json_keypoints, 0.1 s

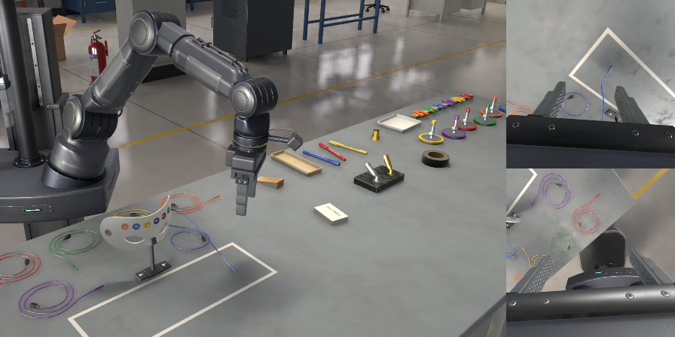R 438 79 326, 0 0 -100, 0 -100 0, 110. L 427 581 146, -1 -5 -100, 95 -30 0, 70. Camera 1407 506 687, -90 8 -43, 8 100 3
{"right": {"points": [438.1, 79.6, 446.4, 437.8, 144.3, 326.3, 437.9, 14.3, 326.5]}, "left": {"points": [428.5, 586.5, 265.4, 469.6, 567.2, 145.6, 383.9, 594.0, 145.5]}}

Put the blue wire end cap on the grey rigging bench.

{"right": {"points": [438.1, 79.3, 446.4, 437.9, 144.2, 326.3, 438.0, 14.2, 326.4]}, "left": {"points": [410.8, 590.0, 294.4, 453.0, 574.2, 174.5, 367.3, 601.1, 174.4]}}
